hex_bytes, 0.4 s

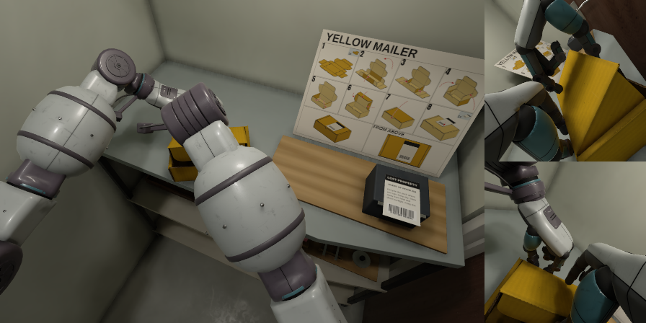R -89 492 436, 1 99 10, 7 -11 99, 50, tips 21 8 153, 22 102 154, 9 55 85. L -151 544 523, 16 97 17, -99 16 2, 2, tips 21 -42 153, 24 -74 155, 9 -55 93. Base. Camera 1463, -1 81 59, 100 1 0

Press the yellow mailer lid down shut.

7F775D8E17638027FFBB08017EC7FE7F381580080080185B800800800800800800FAD800800800800800800800800800800800800
